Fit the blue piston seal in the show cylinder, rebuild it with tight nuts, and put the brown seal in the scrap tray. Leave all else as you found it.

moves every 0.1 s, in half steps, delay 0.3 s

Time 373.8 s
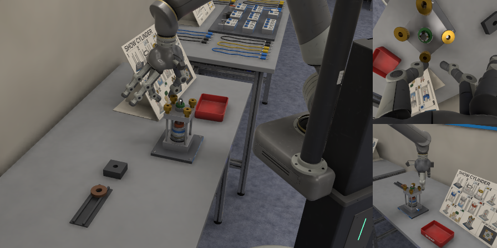C531 R493662566500600500413500451031t500470676i530625657m500524678r470625657e569542524

R539500509t500508498
R538500530t500503499
R515498535
R494500534t500499501
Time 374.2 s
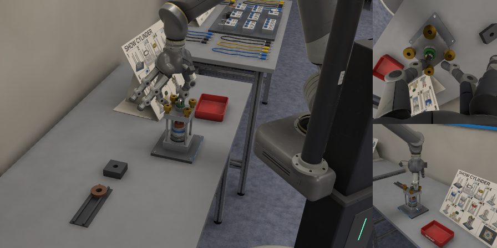C531 R499662559500600500413500451031t500471676i530625657m500525678r470625657e576540523

R486502540
R495502545m500492498
R511500542m500489497
R485498514m500487497
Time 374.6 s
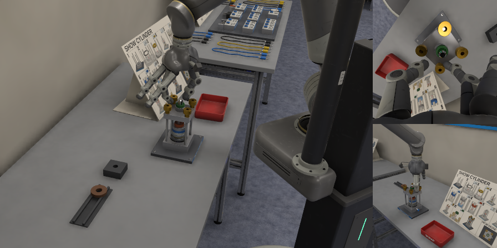C531 R501662567500600500413500451038t500472676i530625657m500534680r470625657e574541525

R424500469m500486497
R417502452m500494499e451518483
R476502471m500502501
R529498485m500504501
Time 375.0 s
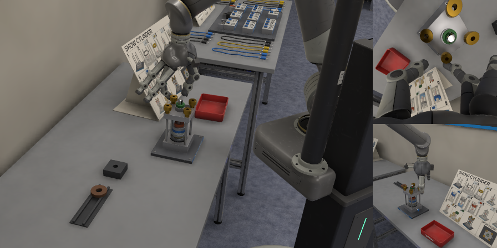C531 R494662569500600500413499451028t500472676i530625657m500523677r470625657e568543526

R543498475t500500499m500504501
R532500456
R520500454
R525500477t500508498
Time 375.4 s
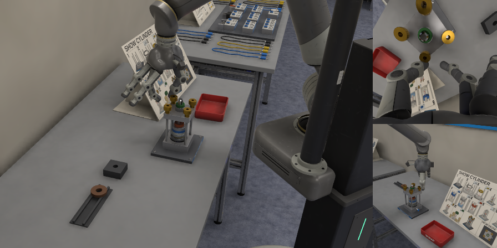C531 R493662566500600501413500451030t500470677i530625657m500524678r470625657e569542524

R539500509t500508498
R538498530t500504499
R515498535t500501500
R497502533t500499501
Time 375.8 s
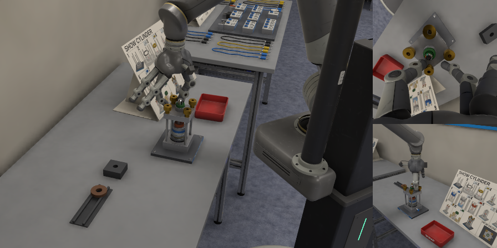C531 R499662559500600500413500451031t500471676i530625657m500525678r470625657e576540523

R488502540
R495500545m500492498
R510500544m500489498
R483500513m500487497
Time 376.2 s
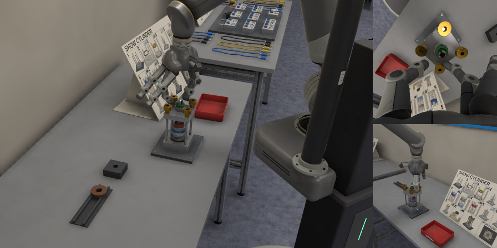C531 R501662567500600500413500451039t500472676i530625657m500534680r470625657e574541525

R425500467m500486497
R418502450m500496499
R476502472m500502501
R528498487m500504501
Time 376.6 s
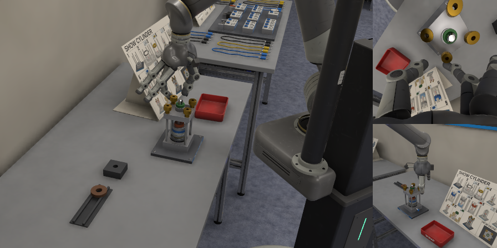C531 R498662571500600500413500451029t500472676i530625657m500524678r470625657e568543526

R541498474
R532500456
R522500455t500505498m500501500
R511500470t500508498
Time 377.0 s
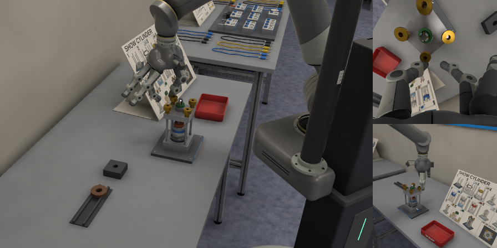C531 R494662565500600500413500451033t500468677i530625657m500525678r470625657e569542525

R504500489t500508498
R503500499t500506498
hold
hold
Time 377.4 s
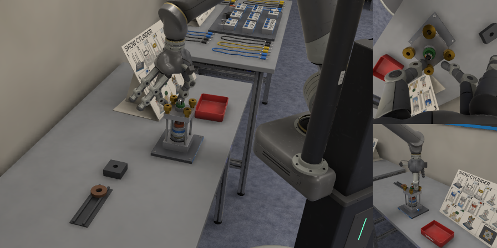C531 R497662558500600500413500451031t500471676i530625657m500525678r470625657e574541523

R523500514
R541500529t500502500
R530498534t500499501
R505498534t500497501e489504500
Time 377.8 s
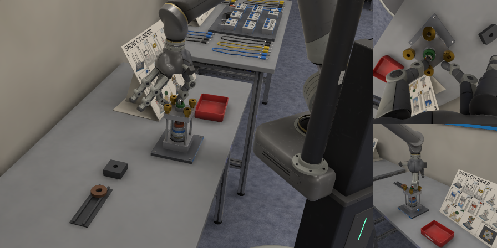C531 R498662558500600500413500451029t500474675i530625657m500526678r470625657e575540523

R489502537
R489502543m500493499
R501500545m500490498
R502500530m500486497
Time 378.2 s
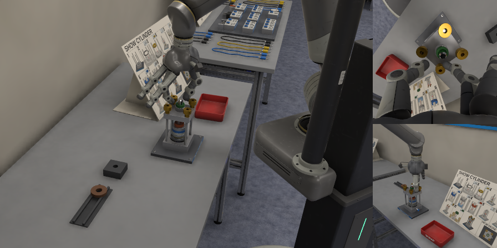C531 R502662564500600500413500451036t500474675i530625657m500533679r470625657e574541524

R455500490m500485497
R410500454m500489497
R442502459m500499500
R506500483m500504501
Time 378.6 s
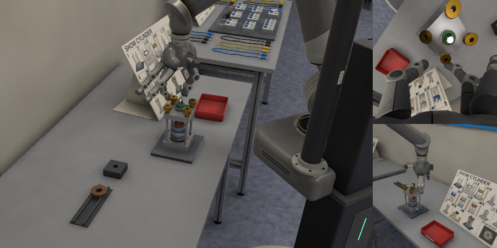C531 R500662572500600500413500451031t500472675i530625657m500526678r470625657e570542526

R538498482
R538500465
R527500454t500502500
R518500462t500507499m500501500
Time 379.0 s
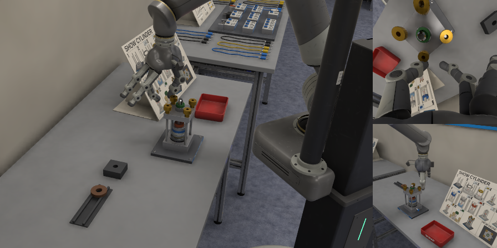C531 R492662566500600501413500451028t500472676i530625657m500523677r470625657e568543524

R516500491500494500500t500508499
R518500521500482500500t500507499
R508502530500452500500
R496502524500422500500t500501499
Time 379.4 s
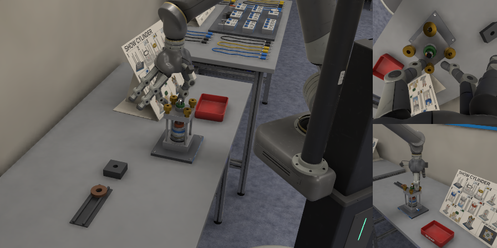C531 R498662559500600500413500450032t500470676i530625657m500525678r470625657e574541523

R493502513501410498500t500499500
R499500504501414498500t500504500m500496500
R500498500500446500500
Rm500496500
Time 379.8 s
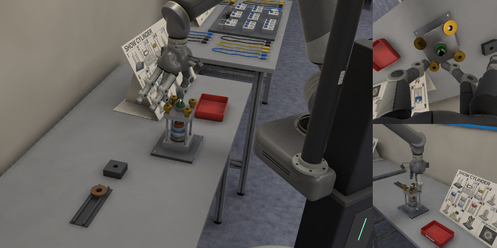C531 R498663564500600500443500418028t500474676i530625657m500525678r470625657e573541526

R500500500t500499500m500496500
R500500500500508500500t500501500m500499500
R500500500500540500500t500507498i500497502m500490497r500497503e495500490
R500500500500572500500t500514495i500493506m500481493r500493506
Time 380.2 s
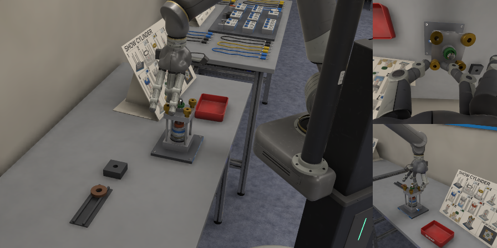C531 R498662564500600500473500404022t500477676i530625657m500522678r470625657e574541527

R500500500500586500500t500518493i500493506m500475489r500493506
R500500500500590500500i500492506r500492506
R500500500500590500500t500518493i500492506m500475489r500492506
R500498500500590500500i500492506r500492506
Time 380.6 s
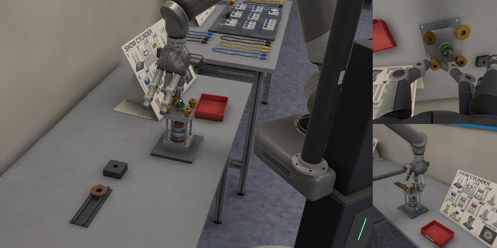C531 R498663564500600500432500426019t500478675i530619662m500520678r470619662e573541525

R500498500500590500500i500492505r500492505
R500500500500590500500i500492505r500492505e495502483
R500500500500592500500i500492505r500492505
R500498500500584500500t500513495i500495503m500481492r500495503
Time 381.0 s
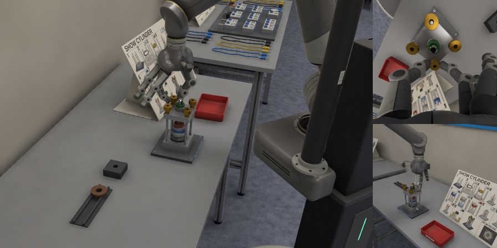C531 R498663564500600500401500487019t500478675i530610669m500520677r470610668e572541523

R502498505502552501500t500504499i500501499m500493498r500501499
Rt500499500i500505497m500501500r500505497
R501500503500502500500t500498500i500505497m500502500r500505497
Rt500497500m500503500
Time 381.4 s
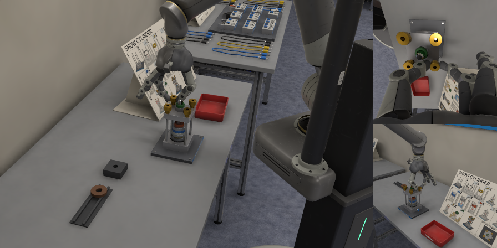C531 R498662564500600500409500540018t500478675i530603673m500520678r470603673e571542521

R500500500500500500500t500497500m500503500
Rt500497500
Ri500504497r500504497
Ri500510493r500510493
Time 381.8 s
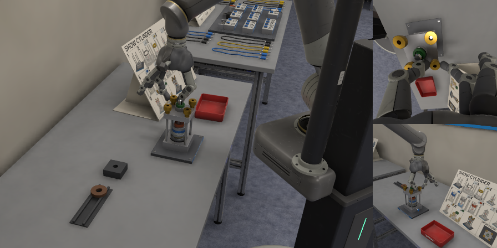C531 R498662564500600500410500544025t500475676i530608670m500523678r470608670e571542521

Rt500499500i500513491m500501500r500513491
Ri500511491r500511492
Ri500507494r500507494
Ri500503497
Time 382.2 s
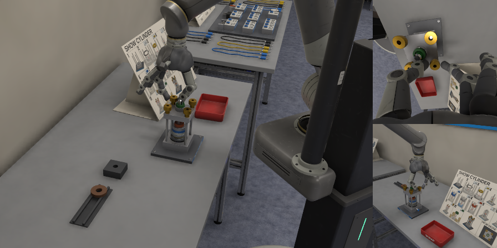C531 R498662564500600500410500544029t500473676i530617664m500525678r470617664e571542521

R500498500i500503497r500502498
R500488500r500505496
R502478501
R502466501i500503497r500503497
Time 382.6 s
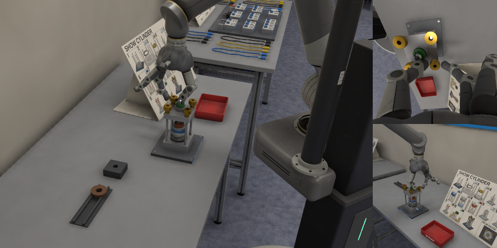C531 R498662564500600500410500544030t500473676i530620661m500526678r470621661e571542521

R504460499500498500500i500506494
R530462492500490500500i500507494
R558472484500482500500
R571496480500478500500i500504497
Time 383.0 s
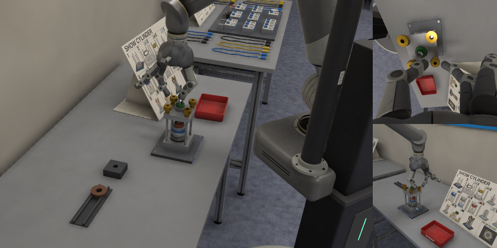C531 R499656564500600500410500543030t500473676i530618663m500526678r470625657e575540521

R564520482499480497500i500503497
R536536487499488497500
R512542496
R502538501
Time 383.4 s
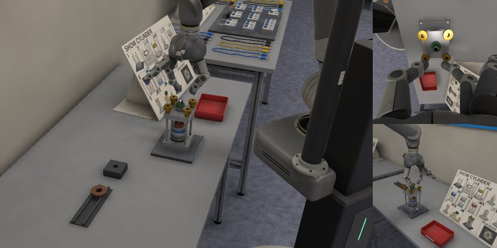C531 R512654560499600500404499529030t500473676i530623658m500526678r470625657e590537522

R499526502t500504500m500496500
R502512501t500505500m500495500
Rt500505500m500495500
R500500500t500505500m500495500
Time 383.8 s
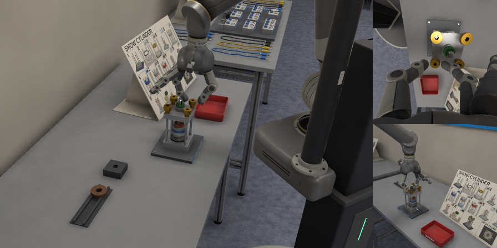C531 R514662560500600500404500527030t500473676i530625657m500526678r470625657e586538522

Rt500505500m500500499
Rt500503499i500499501m500494498r500499501
Rt500509496i500494505m500484494r500494505
Rt500515494i500493506m500475490r500493506
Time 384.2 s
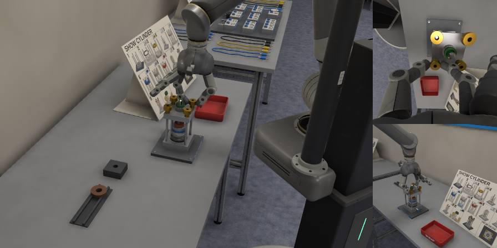C531 R514662560500600500404500528021t500478676i530625657m500522678r470625657e586538522

Rt500516493i500492506m500474489r500492506
Rt500517493i500492506m500474489r500492506
Ri500492506r500492506
Ri500492505r500492505
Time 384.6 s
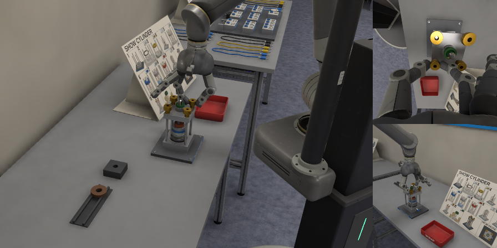C531 R514663560500600500404500528018t500479676i530618662m500520678r470618662e586538522

Ri500492505r500492505
Ri500492505r500492505
R500498500500518500500i500492505r500492505
R500498500500554500500i500492505r500492505
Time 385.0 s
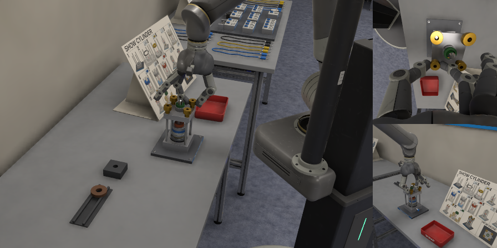C531 R514663560500600500404500528018t500479676i530608669m500520678r470608669e586538522

R500500500500580500500i500492504r500492504
R500500500500588500500
R500498500500590500500
R500498500500590500500i500498501r500498501e494500492
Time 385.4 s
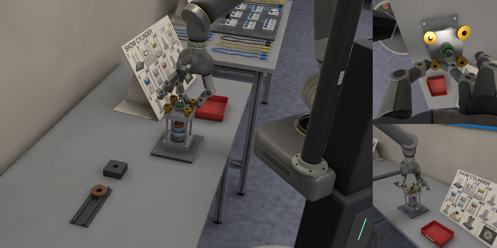C531 R514663560500600500420500560018t500479676i530599675m500520678r470599675e586538522

R500498500500590500500
R500498500500590500500
R500498500500590500500
R500498500500590500500
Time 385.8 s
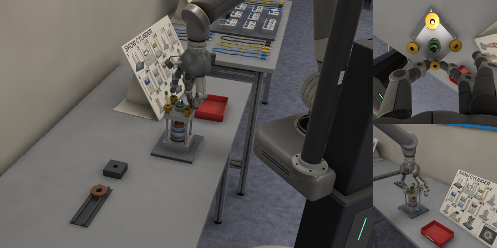C531 R514663560500600500477500597018t500479676i530595676m500520678r470595676e585538520

R502498501500572500500t500509497m500485495
R502498501500536500500t500501500m500498500
Rt500499500m500501500
Rt500498500m500502500
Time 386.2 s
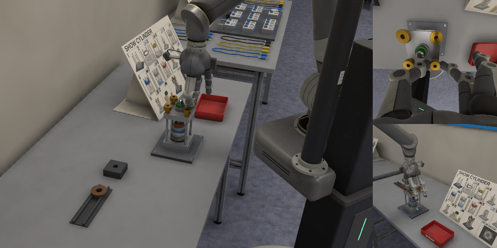C531 R514663560500600500540500592019t500478676i530595676m500520678r470595676e585538520

Rt500497499m500503499
Rt500497499m500503499
hold
Rt500498500i500506497r500506497
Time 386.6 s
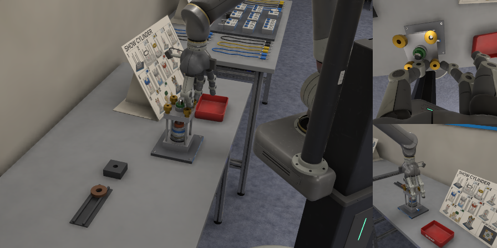C531 R514662560500600500543500590024t500475676i530595676m500523678r470595676e585538520

Ri500517491r500517491
Ri500517490r500522486
Ri500516489m500501501r500519487
Ri500513490r500513490
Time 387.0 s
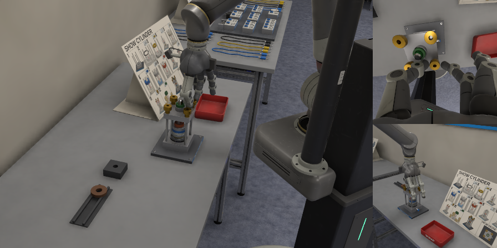C531 R514662560500600500543500590029t500473675i530602673m500525677r470602673e585538520

Ri500512491r500508493
R500496500r500505496
R500486500i500504497
R500472500
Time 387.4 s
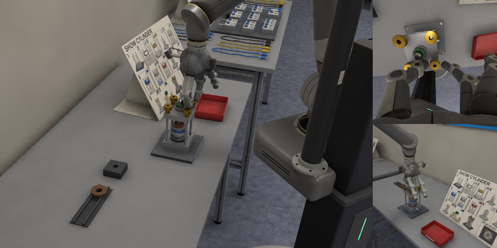C531 R514662560501600500543500590030t500473676i530623659m500526678r470622659e585538520

R500462500
R489454488500494500500t500494501m500505500
R466450465500482500500i500501499
R445458440500470500500t500492500m500506500
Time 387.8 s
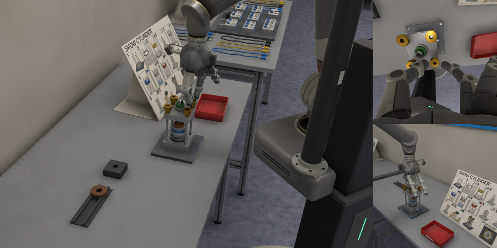C531 R514657560500600500543500590030t500473676i530624658m500526678r470624657e589537521

R431476425501462498500t500491500m500507500r500500499
R427492419501458498500t500494500m500505500
R425500417500456500500t500493500i500502498m500507500r500501499e446512466
R427504419500454500500
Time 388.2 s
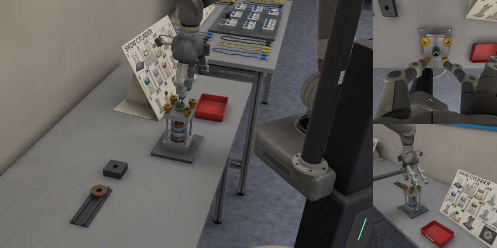C531 R503648548500600501524499597044t500465676i530623658m500533678r470624658e588537519

R428506420500452500500
R430510422499450502500
R431514425499448502500
R431518425499450502500
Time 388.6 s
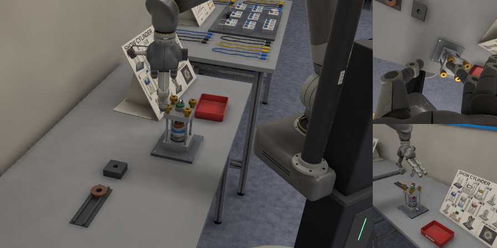C531 R485649528501600502483498599057t500459676i530623659m500539678r470625656e575540511

R431524425501450503500
R432530428501448503500
R436538429499450502500
R436548433499452504500e443540474
